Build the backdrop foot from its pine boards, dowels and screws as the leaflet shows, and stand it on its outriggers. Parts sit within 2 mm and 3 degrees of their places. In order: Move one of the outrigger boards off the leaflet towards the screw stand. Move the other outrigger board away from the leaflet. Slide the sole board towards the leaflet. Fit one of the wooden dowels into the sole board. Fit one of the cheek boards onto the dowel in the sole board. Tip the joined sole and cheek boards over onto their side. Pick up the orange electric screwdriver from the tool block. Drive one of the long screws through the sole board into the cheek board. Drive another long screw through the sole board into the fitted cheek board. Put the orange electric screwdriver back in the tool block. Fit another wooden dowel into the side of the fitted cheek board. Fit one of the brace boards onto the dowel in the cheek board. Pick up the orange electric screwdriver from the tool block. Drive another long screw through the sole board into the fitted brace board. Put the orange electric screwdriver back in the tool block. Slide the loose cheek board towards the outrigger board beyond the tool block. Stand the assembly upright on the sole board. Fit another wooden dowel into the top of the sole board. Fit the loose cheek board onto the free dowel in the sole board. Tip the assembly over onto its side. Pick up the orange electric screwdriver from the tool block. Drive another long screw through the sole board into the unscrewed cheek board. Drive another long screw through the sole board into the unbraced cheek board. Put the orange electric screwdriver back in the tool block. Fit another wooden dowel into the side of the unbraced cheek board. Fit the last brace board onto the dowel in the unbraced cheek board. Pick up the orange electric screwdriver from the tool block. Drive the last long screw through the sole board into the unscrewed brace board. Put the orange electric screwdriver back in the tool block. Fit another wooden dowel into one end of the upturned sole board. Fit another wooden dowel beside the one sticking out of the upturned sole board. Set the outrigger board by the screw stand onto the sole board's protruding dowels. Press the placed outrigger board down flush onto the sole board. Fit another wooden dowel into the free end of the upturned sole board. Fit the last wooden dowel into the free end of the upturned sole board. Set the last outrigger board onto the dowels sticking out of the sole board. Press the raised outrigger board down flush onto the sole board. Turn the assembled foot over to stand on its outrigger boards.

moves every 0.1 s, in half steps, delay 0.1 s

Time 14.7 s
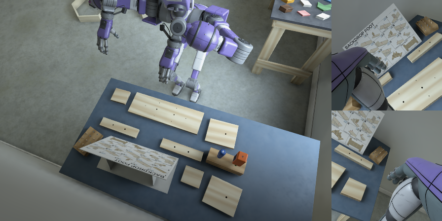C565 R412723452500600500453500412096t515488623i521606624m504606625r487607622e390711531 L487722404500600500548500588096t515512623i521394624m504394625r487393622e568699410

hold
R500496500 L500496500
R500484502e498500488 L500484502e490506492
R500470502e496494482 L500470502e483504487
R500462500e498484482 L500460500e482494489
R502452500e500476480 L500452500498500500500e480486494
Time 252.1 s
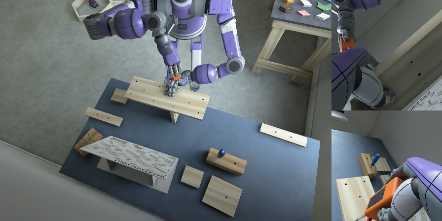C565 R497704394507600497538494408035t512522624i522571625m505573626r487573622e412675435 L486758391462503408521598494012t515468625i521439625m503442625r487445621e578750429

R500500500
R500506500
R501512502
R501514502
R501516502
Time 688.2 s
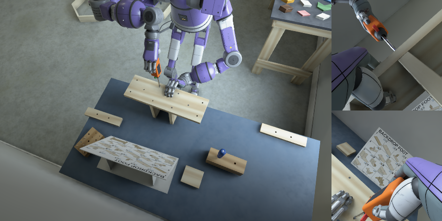C565 R474711404497600497479496402033t522524624i515573625m503571625r488570621e414676465 L485758390459499409515599492012t516468624i522440625m504442625r489445621e577756445

hold
hold
Lm501515492r500508496
R502508501
R503510500
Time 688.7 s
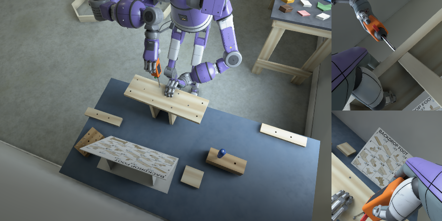C565 R474711404497600497479496402033t522524624i515573625m503571625r488570621e414676465 L485758390459498409515599492012t516468624i522440625m503442625r488445621e577756445

R506514500
R508518499502502501500
R508522499500502503500
R506524500
R503526500
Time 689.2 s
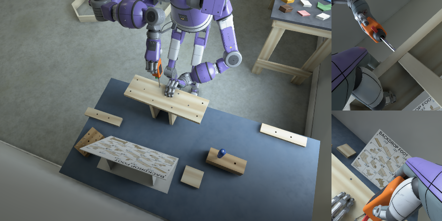C565 R476711403497600495479494402033t521524624i515573625m503571625r488570621e416676464 L485758390459498409515599491012t516468624i522440625m503443625r487445621e577756445

hold
hold
R499526502
hold
R497526503
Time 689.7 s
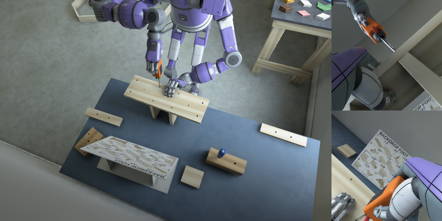C565 R476712403497600495479494402034t519523624i516573625m504571625r488571621e416676464 L485758390460498409515599492012t516468624i522440625m503443625r487445621e577756445

R496526502
R497526500
R499526502r500497500 L500500503
Rr500495500 Lt502451469m502516491
R497520503r500493499 L500500506500502500500
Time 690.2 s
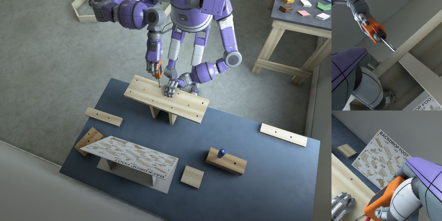C565 R476712403497600495479494402034t517523624i516573625m504572625r488571621e416677464 L485758390460498409515599491012t516468624i522440625m503442625r487445621e577756445

R497512503r500492498
R499500502r501491498 Lt502451469i498528486m504517490
R499488502r501490497 L500500503
R500478500
R502478501 Lm501514492
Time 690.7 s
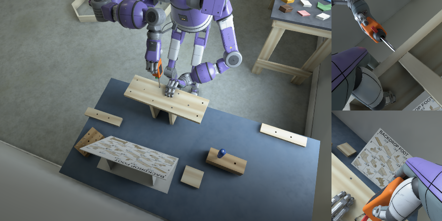C565 R476710403496600497478496402033t523523624i515572625m504570625r488566620e416676464 L485758390459498409515599492012t515468624i521440625m505442625r487445621e578756445

R502484501 Li499527486m500513493
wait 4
R500498503 L502498501
L502500501
L503500500
L504500498
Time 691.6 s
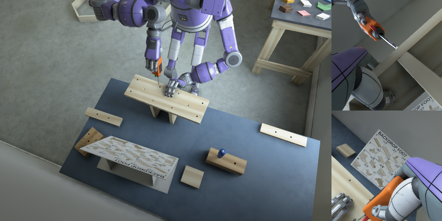C565 R476708403496600497478496403033t524523624i515572625m504570625r488566620e417675464 L485758390459498409515599492012t515468624i521440625m505442625r487445621e578756445

hold
L504500498
hold
hold
hold
L501498498
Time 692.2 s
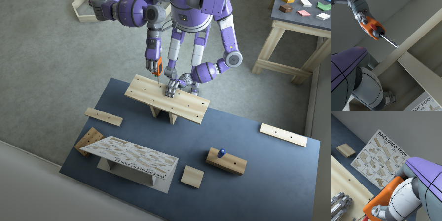C565 R476708403496600497478496403033t524523624i515572625m504570625r488566620e417675464 L486758390459498409515599492012t515468624i521440625m505442625r487445621e578756445

L500498497501500498500
L497496495503500497500
L495494493504500498500
L495492490504500498500
L494492492505500497500
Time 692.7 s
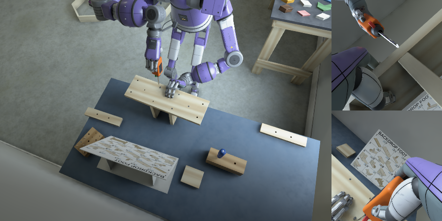C565 R476708403496600497478496403033t524523624i515572625m504570625r488566620e417675464 L485758388459502409516599495012t515468624i521440625m505442625r487445621e578755445

L494492495
L494494498501500498500
L494496500
L495496503
L495498503
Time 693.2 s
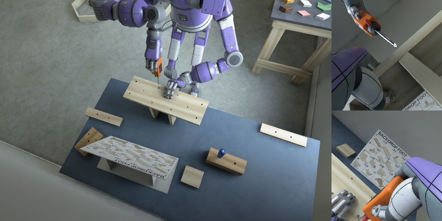C565 R476708403496600497478496403033t524523624i515572625m504570625r488566620e417675464 L483758388459505409518598497012t515468624i521440625m505442625r487445621e578755444

L495498503
hold
L497496503
hold
L499496502
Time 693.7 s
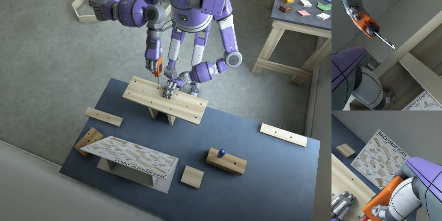C565 R476708403496600497478496403033t524523624i515572625m504570625r488566620e417675464 L483758388459505409518598497012t515468624i521440625m505442625r487445621e577756445

hold
hold
R500490500
R500482500
R500472503
R500466503
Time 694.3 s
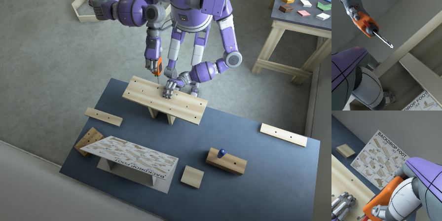C565 R476706403496600497478496403033t524523624i515572625m504570625r488566620e417673464 L482758388459505409518598497012t515468624i521440625m505442625r487445621e577756445

R502470501
R502480501
R502490501e503488503
hold
hold
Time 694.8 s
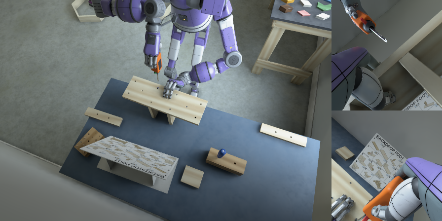C565 R476701403496600497478496403033t524523624i515572625m504570625r488566620e418671464 L482758388459505409518598497012t515468624i521440625m505442625r487445621e577756445

R499496502
R497496503
R488490508
R474480512
R450464521
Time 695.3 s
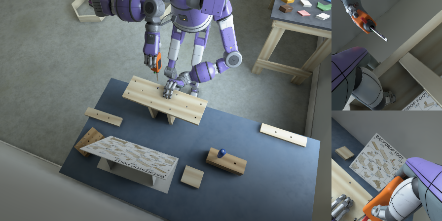C565 R475700404496600497478496403033t524523624i515572625m504569625r488566620e417670465 L483758388459505409518598497012t515468624i521440625m505442625r487445621e577756445

R433454529
R424448532
R429452531
R445462524e469492542
R464474517e482488530
